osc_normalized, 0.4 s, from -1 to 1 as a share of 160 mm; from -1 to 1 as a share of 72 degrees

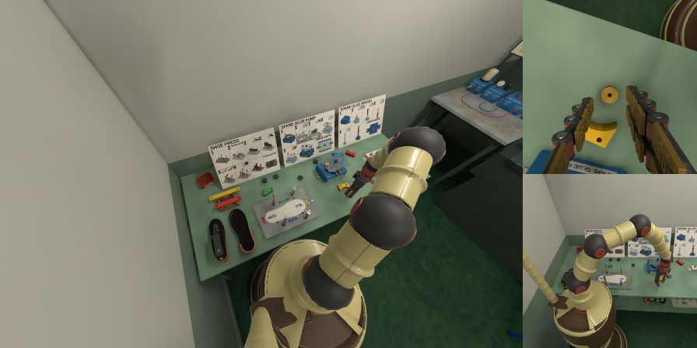R 438 -455 67, -1 -1 -100, -54 84 0, 42. Base. Camera 47 172 1014, 54 -10 -83, -18 -98 0

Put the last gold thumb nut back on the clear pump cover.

[0.009, 0.000, -0.243, -0.001, -0.007, 0.008, 0.37, 0.000, 0.000, 0.000]
